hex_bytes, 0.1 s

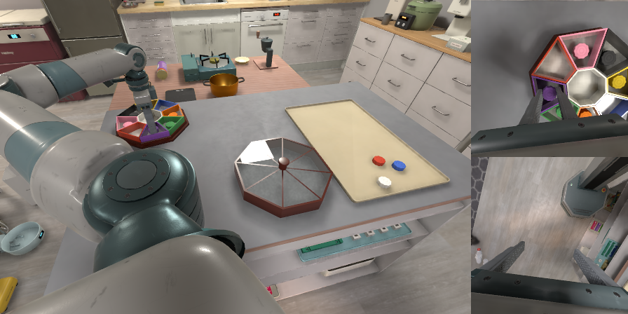R 526 242 -250, 0 100 0, -47 0 88, 128. L -311 494 662, 0 100 -1, -38 1 93, 35. Base. Head 62 44. Camera 537, 0 70 72, 100 0 0

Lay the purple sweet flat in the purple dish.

800800800800800800000807803822800800800BD4800800800800800
